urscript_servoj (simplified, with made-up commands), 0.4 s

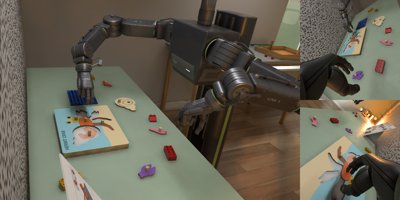R joints 89 33 -104 87 114 -49 -47, 522 -49 92, 1 -5 -100, 1 100 -5, 35, tips 13 15 104, 20 63 105, 5 63 105, -8 34 55, -18 33 50. L joints 111 120 -103 133 105 -69 -32, 299 373 181, 0 0 -100, -72 70 0, 35, tips 13 -16 105, 20 -63 105, 5 -63 105, -8 -34 55, -18 -33 49. Torso joints 638. Base. Camera 720 911 573, -41 -81 -42, -91 40 12
right: servoj([1.5518, 0.5687, -1.8081, 1.5242, 1.9894, -0.8537, -0.8156])
right: rq_move(143)
right: set_thumb([0.013, 0.015, 0.104])
right: set_index([0.020, 0.063, 0.105])
right: set_middle([0.005, 0.063, 0.105])
right: set_ring([-0.008, 0.034, 0.055])
right: set_little([-0.018, 0.033, 0.050])
left: servoj([1.9390, 2.0961, -1.8003, 2.3260, 1.8316, -1.2040, -0.5549])
left: rq_move(145)
left: set_thumb([0.013, -0.016, 0.105])
left: set_index([0.020, -0.063, 0.105])
left: set_middle([0.005, -0.063, 0.105])
left: set_ring([-0.008, -0.034, 0.055])
left: set_little([-0.018, -0.033, 0.049])
set_torso([0.638])
set_base([0.000, 0.000, 0.0000])

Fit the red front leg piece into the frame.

right: servoj([1.5269, 0.9062, -1.7753, 1.5883, 2.1231, -1.0197, -1.1798])
right: rq_move(142)
right: set_middle([0.005, 0.064, 0.105])
right: set_ring([-0.008, 0.033, 0.055])
right: set_little([-0.017, 0.033, 0.049])
left: servoj([1.9405, 2.0936, -1.7926, 2.3250, 1.8354, -1.2105, -0.5511])
left: rq_move(146)
left: set_middle([0.005, -0.062, 0.105])
left: set_ring([-0.008, -0.034, 0.056])
set_torso([0.636])
set_base([0.000, 0.000, -0.0001])
